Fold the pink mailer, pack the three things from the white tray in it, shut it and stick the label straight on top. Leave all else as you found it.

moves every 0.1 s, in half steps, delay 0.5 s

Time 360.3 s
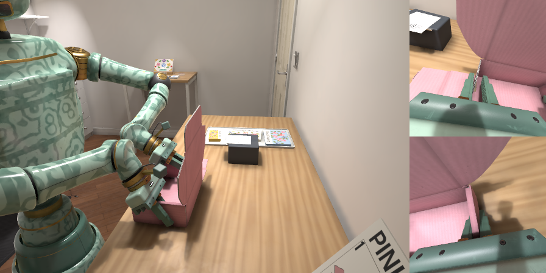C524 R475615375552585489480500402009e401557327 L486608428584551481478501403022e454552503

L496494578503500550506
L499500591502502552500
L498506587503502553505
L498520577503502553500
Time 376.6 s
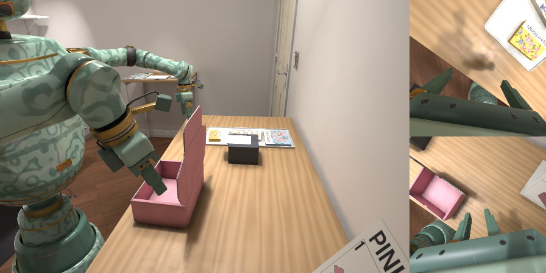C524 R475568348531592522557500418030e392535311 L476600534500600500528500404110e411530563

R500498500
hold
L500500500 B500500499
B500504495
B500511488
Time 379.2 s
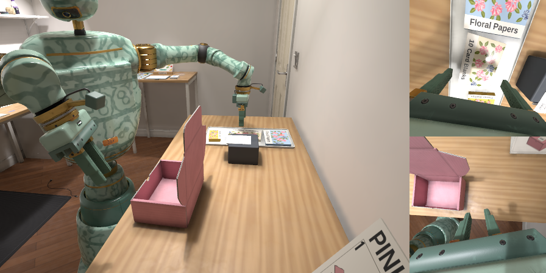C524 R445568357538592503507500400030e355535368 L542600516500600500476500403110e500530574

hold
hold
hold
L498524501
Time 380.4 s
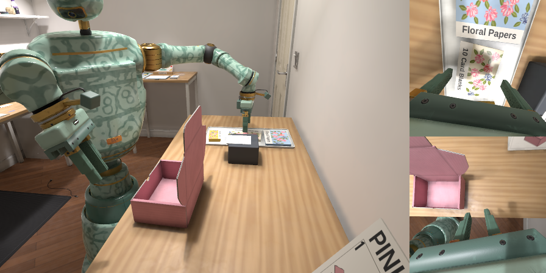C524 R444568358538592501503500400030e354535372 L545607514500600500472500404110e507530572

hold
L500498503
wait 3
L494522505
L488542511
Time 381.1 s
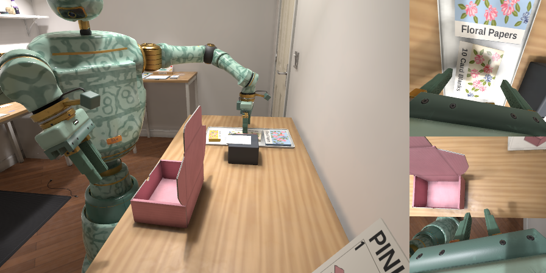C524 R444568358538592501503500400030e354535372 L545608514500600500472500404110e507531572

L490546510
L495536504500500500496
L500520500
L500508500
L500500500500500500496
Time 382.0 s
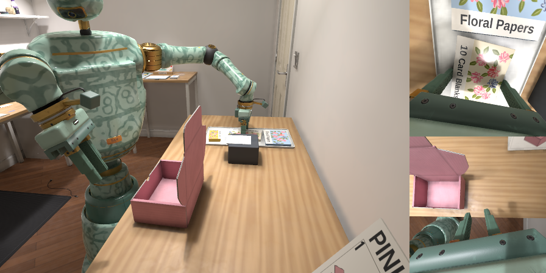C524 R444568358538592501503500400030e354535372 L543617516500600500472500404106e507532571

L490438493500504500500
L475414481500510500500
L458406464500518500500
L438420449500526500500
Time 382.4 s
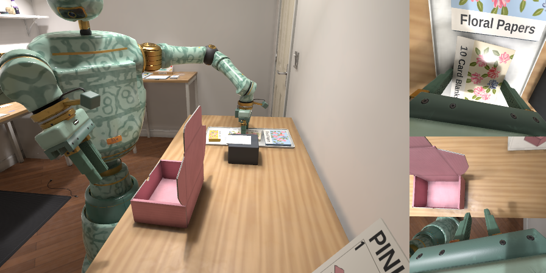C524 R444568358538592501503500400030e354535372 L543617516500600500472500404104e507532571

L423440435501532502500
L414460427501536502500
L408476422501540502500
L404490420500542500500
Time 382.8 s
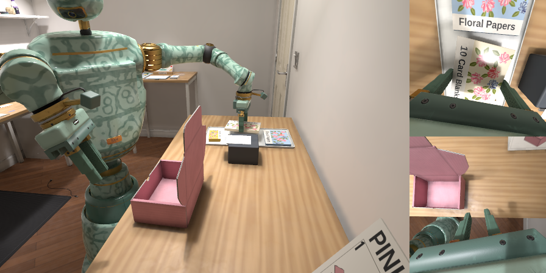C524 R444568358538592501503500400030e354535372 L540604513500600500467500405104e505530574

L404498420498540501500e536496432
L405502421498540501500e535498418
L408502422500540500500e535498408
L405502421501540502500
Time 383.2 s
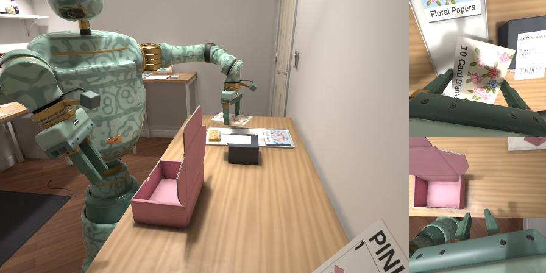C524 R444568358538592501503500400030e354535372 L525592500500600500446501416104e507529571

L405502421498540501500
L405502421498542501500
L407502420498540501500
L414502417500540500500
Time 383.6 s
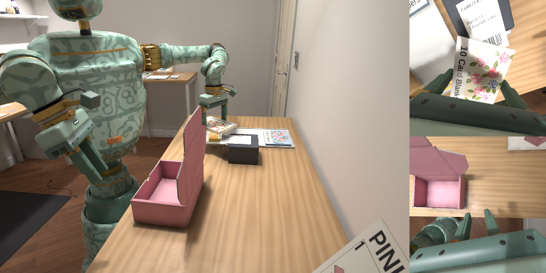C524 R444568358538592501503500400030e354535372 L505592483501600500424501435104e515529557

L425502411500542500500
L451502399500544500500
L475502388497544500500
L489502380497546500500
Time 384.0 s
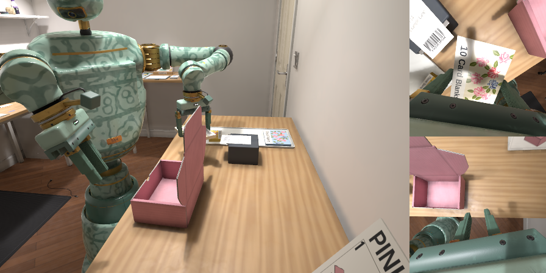C524 R444568358538592501503500400030e354535372 L486593467501600500408501460104e520530534

L494504379499544498500
L494506379499534498500
L495508381498522497500
L497510384498512497500
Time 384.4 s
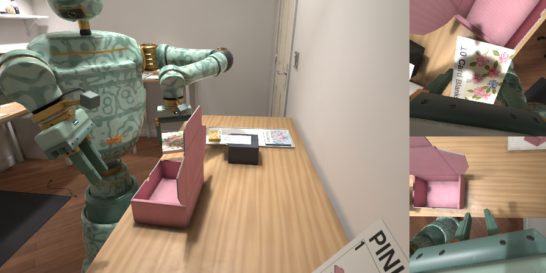C524 R444568358538592501503500400030e354535372 L473594448501600501401501489104e517531507

L499512396
L500508430496500498500
L502502466
hold
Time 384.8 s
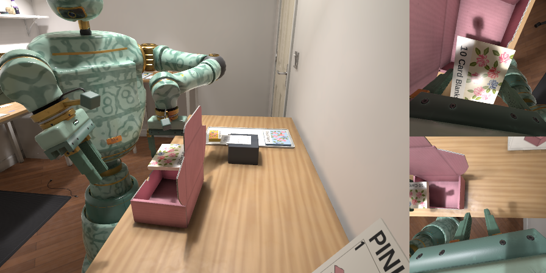C524 R444568358538592501503500400030e354535372 L470595423501600501401501517104e508534487

hold
hold
hold
L509528498500500500505
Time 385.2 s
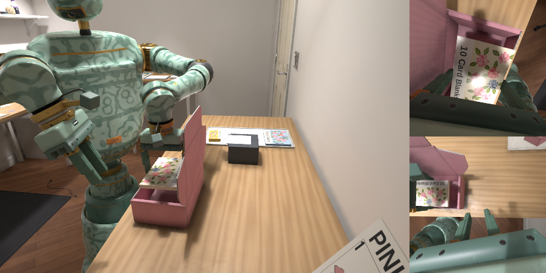C524 R444568358538592501503500400030e354535372 L469597405503600500402503521104e496537472

L516558498
L514580499
L507580500
L500564500
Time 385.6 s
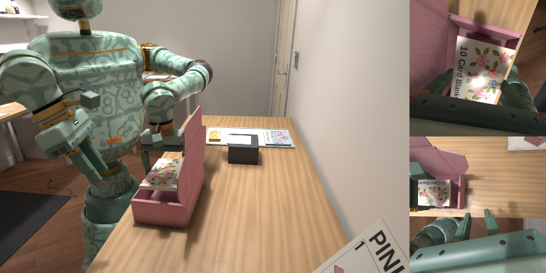C524 R444568358538592501503500400030e354535372 L470597404503600499402503521104e495537472

L497542500500500500510
L498520501500500500503
L500500503
L500458503
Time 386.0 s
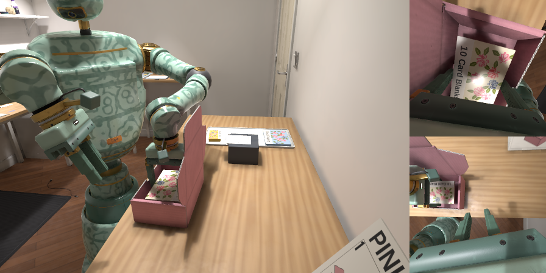C524 R444568358538592501503500400030e354535372 L472610404502600500402502521104e494544472

L498418501
L497402510
L497412525500500500503
L498436564
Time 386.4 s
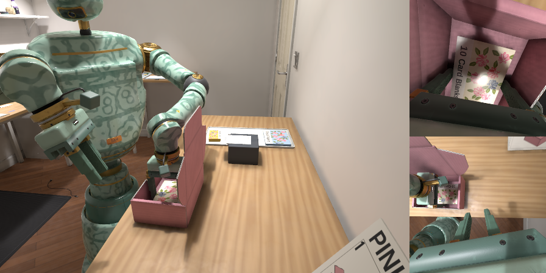C524 R444568358538592501503500400030e354535372 L472618404503600500402502521107e492550472

L499462601501500502500
L502480624502498503500
L504488630
L506492631502496503500
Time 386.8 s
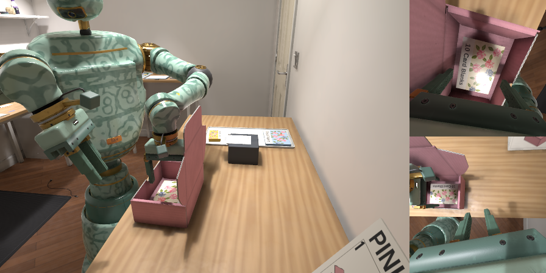C524 R444568358538592502503500400030e354535372 L472602405503600499402503521107e495542473

L510496628502496503500e545496602
L513496623502496503500e537498605
L524498620e530500615
L558498596
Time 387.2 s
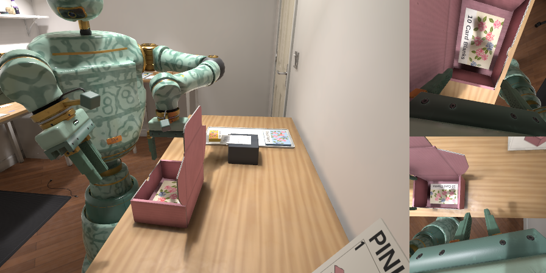C524 R444568358538592502503500400030e354535372 L472594425502600499402502520110e507535485

L593498573
L612498558
L614498554
L614498557
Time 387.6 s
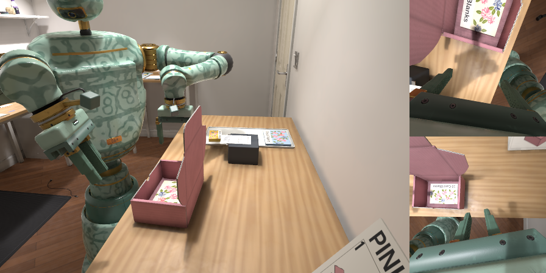C524 R444568358538592502503500400030e354535372 L475593451500600499402501517110e517534507

L614498557
L614498557
L612496555500498497500
L614496557
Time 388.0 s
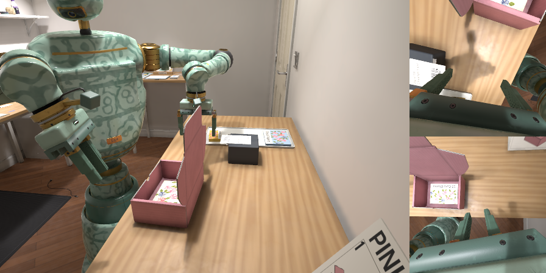C524 R444568358538592502503500400030e354535372 L494593466500600500402500517110e520533531

L615496556
L614498557
L612498555
L612504555
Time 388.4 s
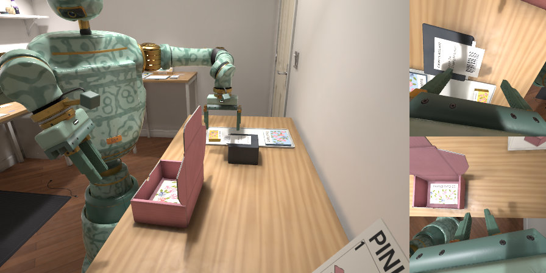C524 R444568358538592501503500400030e354535372 L517592477499600500402499517110e517533548

L611512554
L607528552
L602542548
L589562541
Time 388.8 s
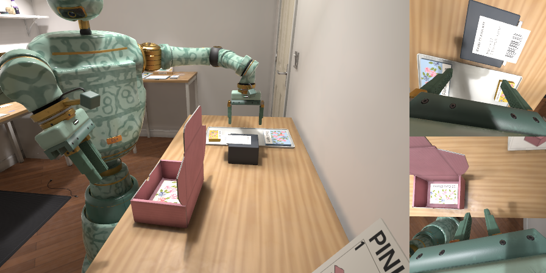C524 R444568358538592501503500400030e354535372 L541592489499600500401499517110e515532556

L569570531
L542554519
L519526508
L506508501
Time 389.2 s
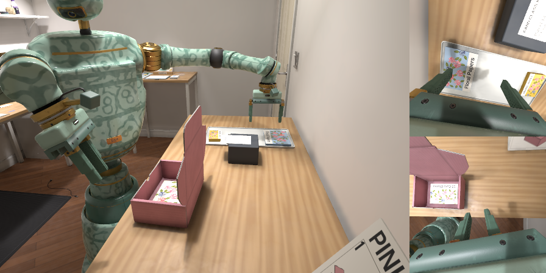C524 R444568358538592501503500400030e354535372 L564596500499600500401499517110e516534554

hold
hold
hold
L500522497
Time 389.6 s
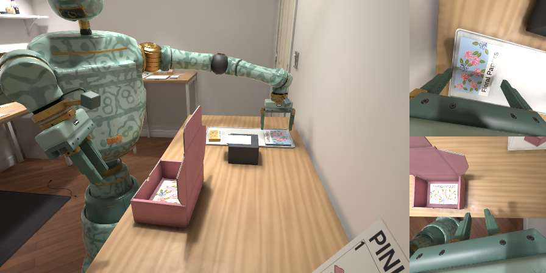C524 R444568358538592501503500400030e354535372 L577608505499600500401499517110e517539545

L499542496
L498546494
L500536497502500499496
L499520498
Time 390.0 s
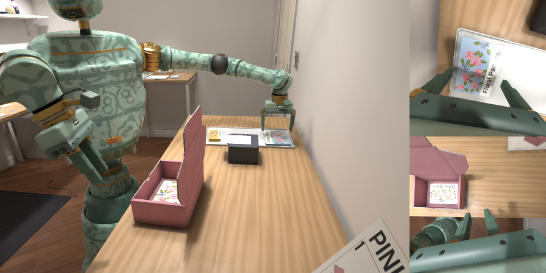C524 R444568358538592501503500400030e354535372 L577608505500600500401500517110e517540545

hold
L498504501498500501496
hold
hold
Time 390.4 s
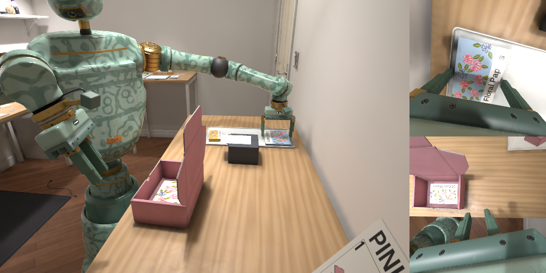C524 R444568358538592501503500400030e354535372 L577615505500600500401500517110e517543542

L496498501
L492470499501500502496e502478513
L486436495
L466408485
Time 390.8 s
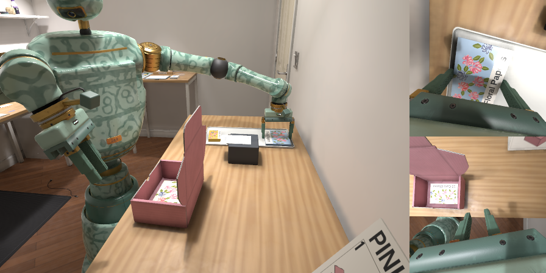C524 R444568358538592501503500400030e354535372 L577617504501600500401501516105e517544542

L443400475
L419416463
L402438454500500503500
L390462448
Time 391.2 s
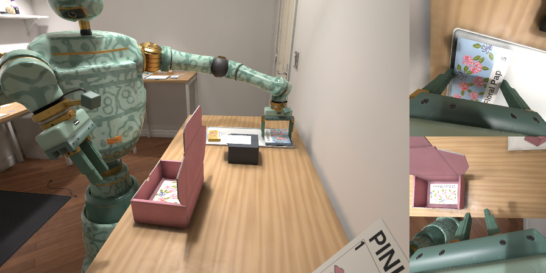C524 R444568358538592501503500400030e354535372 L576613504501600500401501516105e517542543

L387478448
L383490446
L380496445
L382500447
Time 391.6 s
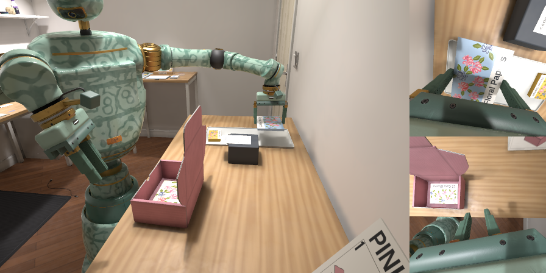C524 R444568358538592501503500400030e354535372 L564596498501600500401501516105e516534552

L382502444e509498473
L382500444e513500458
L382500444e515498451
L380500445e516502438
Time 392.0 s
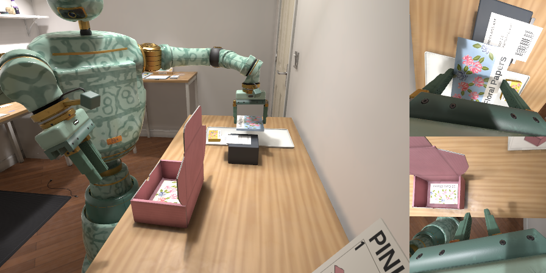C524 R444568358538592501503500400030e354535372 L541592487501600500401501516105e515533555

L383500446
L380500445
L383500446500500503500
L383500446
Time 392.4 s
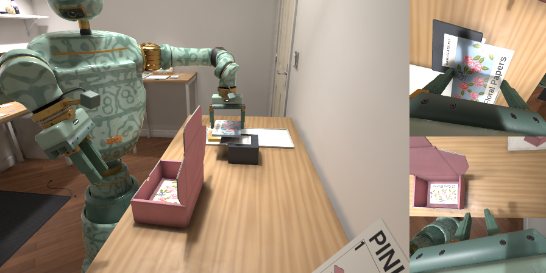C524 R444568358538592501503500400030e354535372 L516593476501600500401501516105e517533550

L391502442
L426502416498502501500
L465502388497504500500
L487502374499506498500
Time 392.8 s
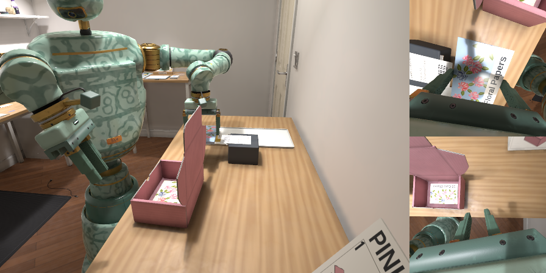C524 R444568358538592501503500400030e354535372 L492593465501600500401501516105e520533534

L492502373
L493504372496504498500
L494506374496502498500
L495510378
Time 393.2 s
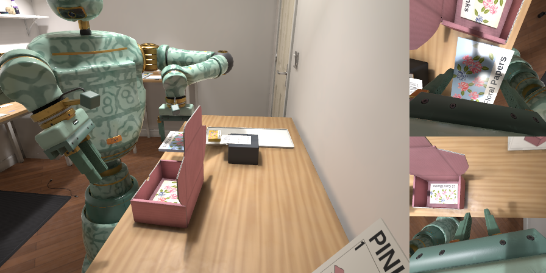C524 R444568358538592501503500400030e354535372 L474594450501600501401500517105e518534511

L498512391498500497500
L500508427
L501502464
hold
